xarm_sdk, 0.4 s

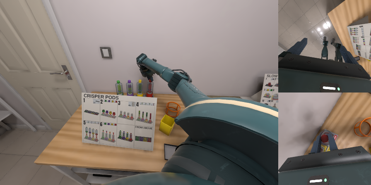R 556 -585 206, 0 -48 -88, -100 -1 1, 24. L 473 236 384, 0 0 -100, 0 -100 0, 110. Base. Head -41 36. Camera 95 -58 571, 61 -53 -58, -66 -75 0
right.set_servo_cartesian([556.4, -584.7, 206.3, 179.6, -28.9, -89.4])
right.set_gripper_position(186)
left.set_servo_cartesian([472.6, 235.9, 383.8, -180.0, 0.0, 0.0])
left.set_gripper_position(850)
base.move(0.0, 0.0, 0.0)
head.move(-41.0, 35.8)

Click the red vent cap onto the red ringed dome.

right.set_servo_cartesian([556.0, -584.9, 197.0, 179.6, -28.9, -89.3])
right.set_gripper_position(111)
left.set_servo_cartesian([472.5, 236.0, 383.8, -180.0, 0.0, 0.0])
head.move(-41.2, 35.8)
